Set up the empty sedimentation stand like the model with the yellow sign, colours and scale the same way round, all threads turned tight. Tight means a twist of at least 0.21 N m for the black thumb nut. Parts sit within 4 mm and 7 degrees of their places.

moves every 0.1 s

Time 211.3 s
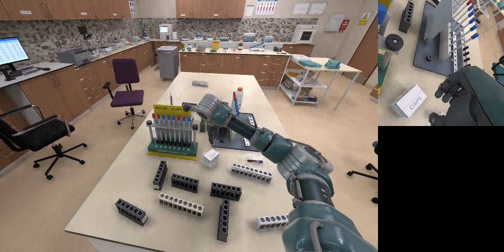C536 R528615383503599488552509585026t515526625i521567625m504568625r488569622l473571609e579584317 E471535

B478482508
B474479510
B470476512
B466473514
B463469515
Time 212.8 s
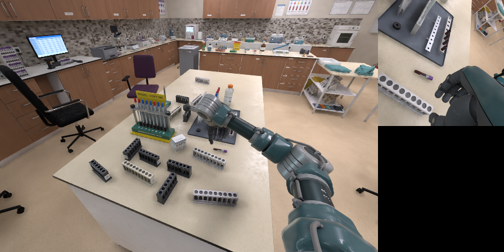C536 R527615383503599488552509585026t515526625i521567625m504568625r488569622l473571609e578584318 E471535

B443452523
B443452524
B444452524
B445453523
B446454522
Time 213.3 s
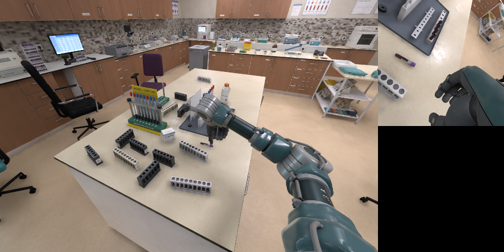C536 R527615384503599488552509585026t515526625i521567625m504568625r488569622l473571609e577584318 E471535

B447456521
B449458520
B452460519
B455462519
B458465518
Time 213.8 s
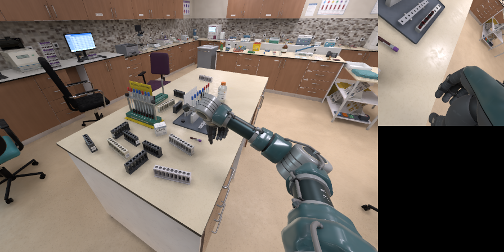C536 R527615384503599488552509585026t515526625i521567625m504568625r488569622l473571609e577584318 E471535

B461468516
B464470514
B468473513
B472477512
B477481510
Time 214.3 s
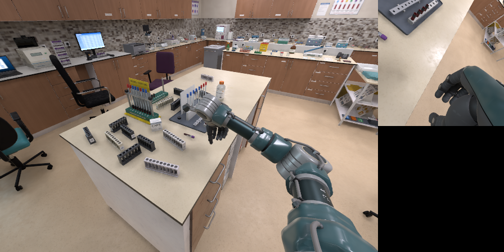C536 R527615384503599488552509585026t515526625i521567625m504568625r488569622l473571609e577584318 E471535

B481484508
B485488506
B489492504
B494495502
hold
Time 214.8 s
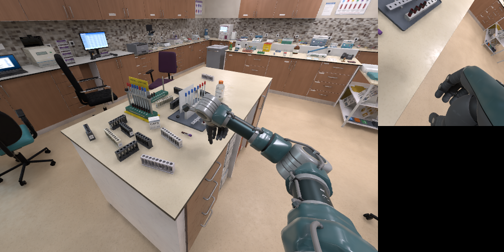C536 R527615384503599488552509585026t515526625i521567625m504568625r488569622l473571609e577584318 E471535

B502496501
B504491503
B506484505
B507479507
B509474508
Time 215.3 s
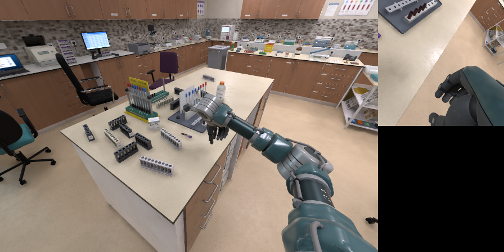C536 R528615384503599488552509585026t515526625i521567625m504568625r488569622l473571609e578584318 E471535

B510470510
B512466511
B513463512
B515460513
B516457514
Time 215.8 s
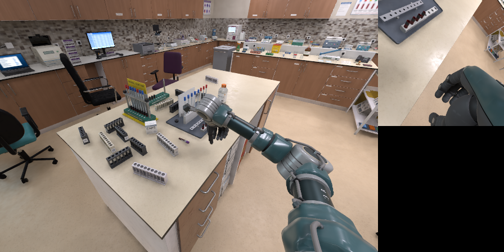C536 R527615384503599488552509585026t515526625i521567625m504568625r488569622l473571609e578584318 E471535

B517454515
B517453516
B517452516
B517451516
B518451515
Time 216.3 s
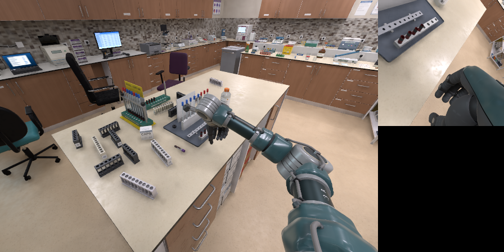C536 R527615383503599488552509585026t515526625i521567625m504568625r488569622l473571609e578584318 E471535

B518452515
B517454515
B516456515
B515458514
B514461513
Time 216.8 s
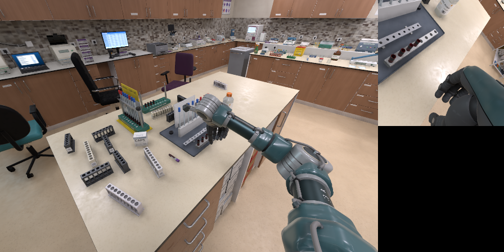C536 R527615383503599488552509585026t515526625i521567625m504568625r488569622l473571609e577584318 E471535

B513464511
B511468510
B510473509
B508478508
B506483506
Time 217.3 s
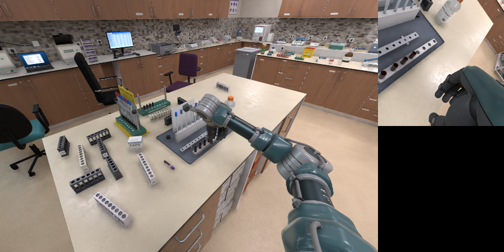C536 R527615383503599488552509585026t515526625i521567625m504568625r488569622l473571609e577584317 E471535

B504487504
B502493502
hold
hold
hold
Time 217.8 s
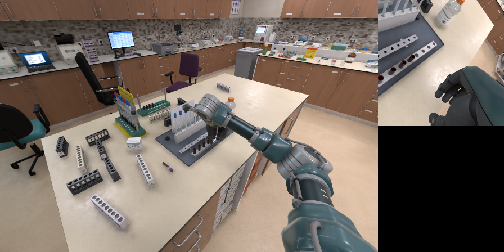C536 R527615383503599488552509585026t515526625i521567625m504568625r488569622l473571609e577584318 E471535

hold
hold
hold
hold
hold
